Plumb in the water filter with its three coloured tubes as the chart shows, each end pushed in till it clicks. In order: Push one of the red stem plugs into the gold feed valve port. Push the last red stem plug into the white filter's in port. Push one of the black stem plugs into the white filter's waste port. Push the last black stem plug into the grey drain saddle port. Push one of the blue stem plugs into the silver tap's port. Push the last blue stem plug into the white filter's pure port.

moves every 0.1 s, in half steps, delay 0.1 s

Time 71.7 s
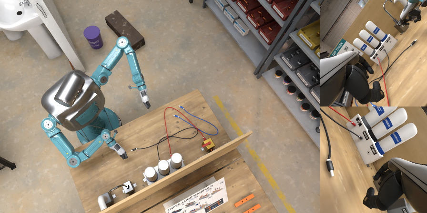C567 R412952339504593464574473439014t518527606i517567608m506544574e334931330 L457927429524593472470534589014t518473606i517433608m506457574e414875530

R546504538502536498500
R548506540502536498500e569470571
R548510542501536496500e567454573
R548510540499538496500e562448582
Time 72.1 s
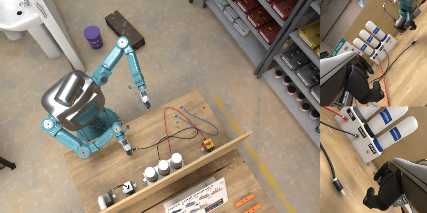C567 R422953347495594466554473420014t518527606i517567608m506544574e350928346 L457927429524593472470534589014t518473606i517433608m506457574e414875530

R543510536499536496500e553450588
R527506522502522498500e532468558
Re509488519
hold
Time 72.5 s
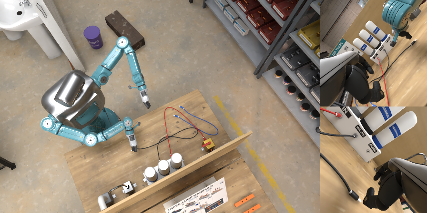C567 R430955355489594468533473410014t518527606i517567608m506544574e361919362 L457928429524593472470534589014t518473606i517433608m506457574e414875530

hold
R495532505497498505500e499506504
R489560510495500509500e499508510
R489564510497500506500e502510514
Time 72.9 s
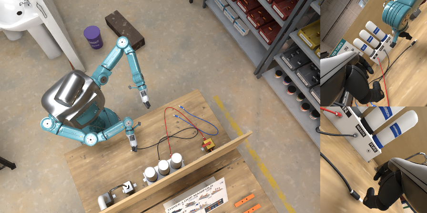C567 R430957355488594467533473410014t518527606i517567608m506544574e361919363 L457927429524593472470534589014t518473606i517433608m506457574e414874530

R493552509499500504500e500514516
R497542505
R498534502502500502500t500502500i500497500
R499520504511504505500i501497499
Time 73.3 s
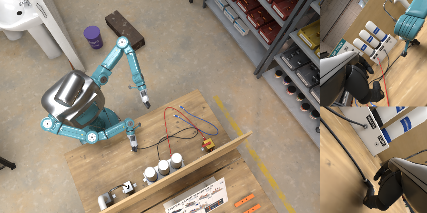C567 R428969356484592465534472410014t518527606i517567608m506544574e361922366 L457927429524593472470534589014t518473606i517433608m506457574e414875530

R499512510519508507500
R497510510523510507500i500498499e509474507
R497508506519508505500t500503499i500497499m500500497e510468499
R499504504511504505500i500496499
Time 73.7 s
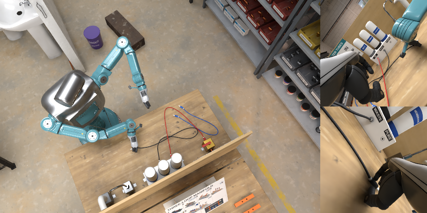C567 R428973358479595477531484406009t517531605i518565607m506544574e362920368 L457927429524593472470534589014t518473606i517433608m506457574e414874530

R498502502506502501500t501502500i501496499m500500497
Rt501503500i501496499m500500497
R500500500500500500500t501504500i501495499m500500497
R500502500m500500497
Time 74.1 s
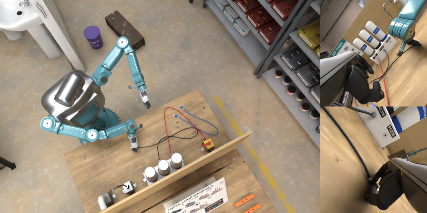C567 R427973359477596483529490405004t518533605i519560606m507544570e362918368 L457927429524593472470534589014t518473606i517433608m506457574e414875530

Rt500502500i500497500m500500497
R500498498t500504499i500496499m500500497
R500478498t501506498i501493497m500500497
R497458496498498500500t501507497m500501498
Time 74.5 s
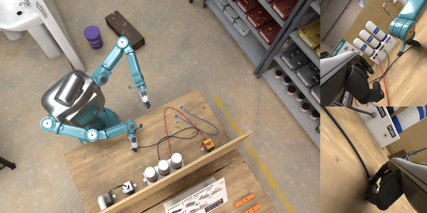C567 R427973359477596483529490405002t518535605i518559607m507544567e362917368 L457927429524593472470534589014t518473606i517433608m506457574e414875530

R493454491498492498500t501509496i502491496
R488462484498484498500t500507497i501493497m500501499
R485472478500476498500m500501499
R481480476500470498500t501508496i501492496
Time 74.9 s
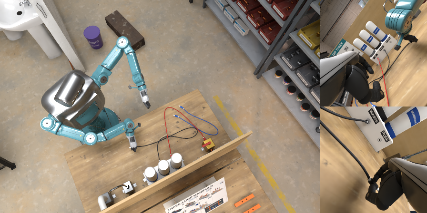C567 R426964357479596480535489407002t518535605i519559607m507545564e361915359 L457927429524593472470534589014t518473606i517433608m506457574e414874530

R480482473498466498500t502510495i502490495m500500499
R478484471498466498500t502511494i502489494e463486426
R478484471498466500500t501512494i502488493
R477484469498466500500t501513494i502487493
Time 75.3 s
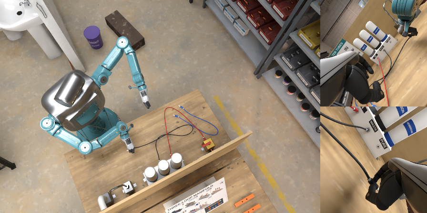C567 R422960351487596475556486418002t518535605i518558607m507545563e353913343 L457927429524593472470534589014t518473606i517433608m506457574e414875530

R477484469500466498500t502514493
R477484469500466498500i503486492
R477484469498466498500
R478484471498466498500t502512493i500487492
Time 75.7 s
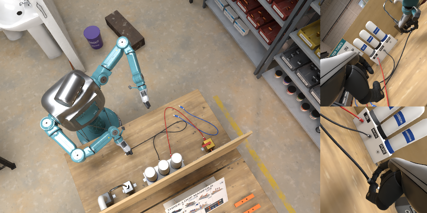C567 R417957345495596471575485436000t517536605i521558608m507545563e343911330 L457927429524593472470534589014t518473606i517433608m506457574e414874530

R478484471500466498500t501508496i501491495m500500499
R477484469500466498500t501506497i501493496e437482452
R475484469500464498500
R478486471500468498500
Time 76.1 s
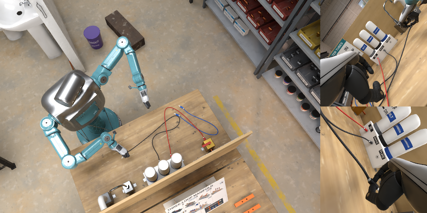C567 R413953338504595469589483457001t518535606i518558608m507545562e331908319 L457927429524593472470534589014t518473606i517433608m506457574e414874530

R487490482500480498500
hold
R500500500
hold
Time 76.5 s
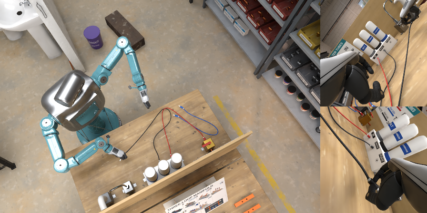C567 R410951334510595470594481472002t518535606i518558608m507545562e322906314 L457927429524593472470534589014t518473606i517433608m506457574e414874530

hold
hold
B500500499
B500500489
B499500471
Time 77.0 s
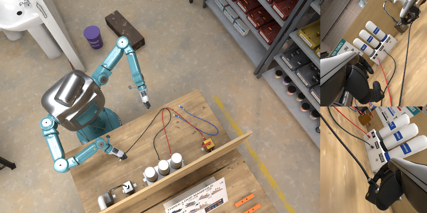C567 R410951334510595470594481471002t518535606i518558608m507545562e322906314 L457927428524593472471534589014t518473606i517433608m506457574e414875529

B498500456
B497500449
B497500453
B498500467
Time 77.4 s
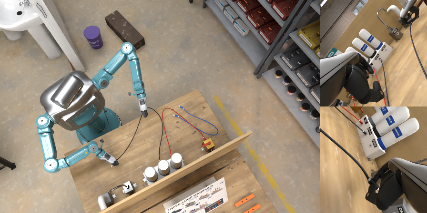C567 R393951322506595469589481459002t518535606i518558608m507545562e306906314 L453927409520593469483534592014t518473606i517433608m506457574e423875517

B500500486
hold
hold
hold
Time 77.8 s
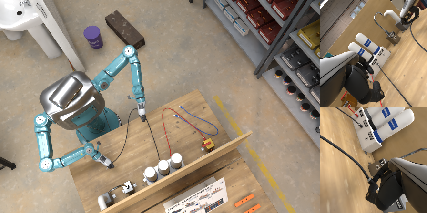C567 R388951319504595469587481455002t518535606i518558608m507545562e297906315 L451928404519593468487534593014t518473606i517433608m506457574e427875510

hold
hold
hold
R488512490500484498500
R475524477500470498500
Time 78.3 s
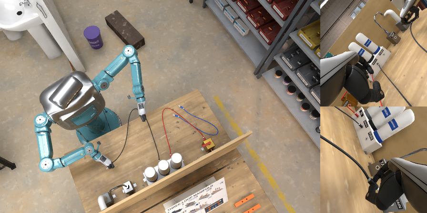C567 R388951319504595469587481455002t518535606i518558608m507545562e298906315 L451927404519593468487534593014t518473606i517433608m506457574e427875511

R468528470500464498500t501507497
R470522472502462498500t501509496i502491495
R470516474501462496500t501511495i502490494
R470512474501462496500t501512494i502488493
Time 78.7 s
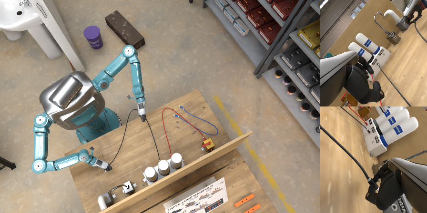C567 R383956314513595471596480478002t518535606i518558608m507545562e283908313 L451927404519593468487534593014t518473606i517433608m506457574e427874511

R470506474502462498500t502513493i503487492
R472502474502462498500t502515492i503486491e460464500
R472502474502464498500
R474500473502466498500e476474501
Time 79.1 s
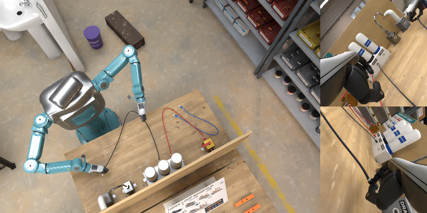C567 R377958309523595477597478506001t518536606i518558608m507545562e272903313 L451927404519593468487534593014t518473606i517433608m506457574e427874511

R474502473502466498500e478498503
R474504473502466498500e482518502
R472504476502466498500t501513494i502487492e484534504
R472506476501464496500t501514493i502486491e493540505
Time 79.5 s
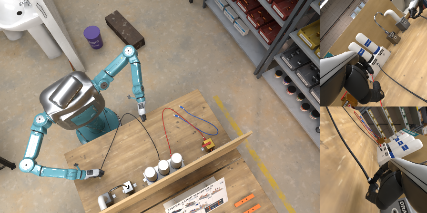C567 R371958303529594484593476529001t518536606i519558608m507545562e267902313 L451927404519593468487534593014t518473606i517433608m506457574e427875511

R479504483501470496500t501512494i502487492
Rt502513493i503486491
R500500500t501512494i501487492
Rt501508496i499491494
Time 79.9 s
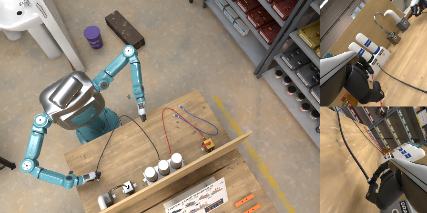C567 R367959300534594491585474546001t518536606i521558608m507545562e266908314 L451927404519593468487534593014t518473606i517433608m506457574e427874511

Rt501506498i501493496
hold
hold
hold
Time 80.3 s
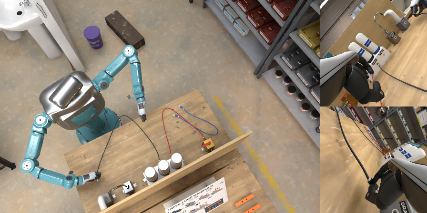C567 R367959300534594491585474546002t518535606i518558608m507545562e266908314 L451927404519593468487534593014t518473606i517433608m506457574e427874511

R513504476
R528506452
R534510443
R534508443t500508496
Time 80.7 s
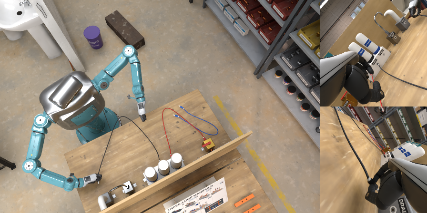C567 R370960295534594491585474546002t518535607i518558608m507545562e271909313 L451927404519593468487534593014t518473606i517433608m506457574e427874511

R531506445t501509495i502491495
R526504452t501510494i502490494
R523504460t501511494i502489493
R518500467t501512494i502488493
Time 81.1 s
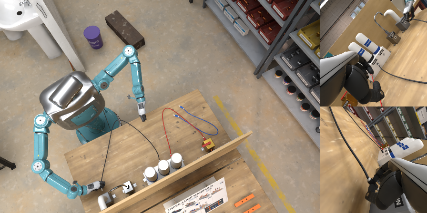C567 R377961283534594491585474546001t518535606i519558608m507545562e284912314 L451927404519593468487534593014t518473606i517433608m506457574e427874511

R509500481
Rt500508496i502492495
Rt500506497i501493496
hold
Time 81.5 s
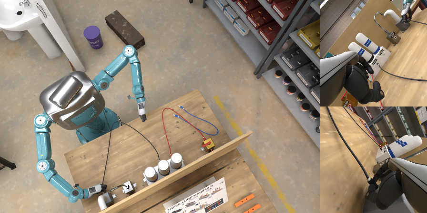C567 R379961279534594491585474546001t518535606i519558608m507545562e291913314 L451927404519593468487534593014t518473606i517433608m506457574e427874511

hold
hold
hold
R506500497
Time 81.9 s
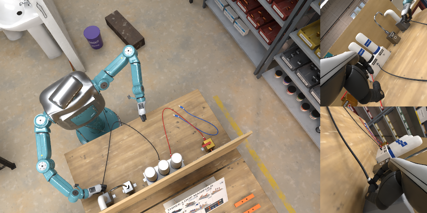C567 R379961279533594491585474546002t518535606i519558607m507545562e290913314 L451927404519593468487534593014t518473606i517433608m506457574e427874511

R510500497
R511500494
R507500493
R507500491
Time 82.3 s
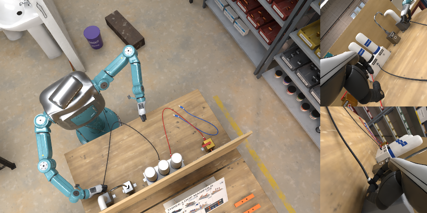C567 R380961278533594491585474546002t518535606i519558607m507545562e293913315 L451927404519593468487534593014t518473606i517433608m506457574e427874511

R505500491498500500500
R503496492496500499500
R499492490494502497500t499508496i501492496e489492495
R499494490t499510495i501491495e489492495
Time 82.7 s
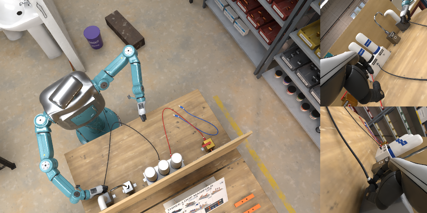C567 R381961277534594490585474546002t519535606i519558607m507545562e296913315 L451927404519593468487534593014t518473606i517433608m506457574e427874511

R499496492498502498500t500512494i502489493e495496497
Rt500513493i503488492
Rt500514492i503486491
Rt500515492
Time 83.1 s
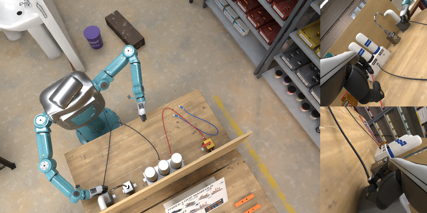C567 R381961276535593488585475546002t519535606i520558607m507545562e294912315 L451927404519593468487534593014t518473606i517433608m506457574e427874511

hold
hold
R501498494
R503498492
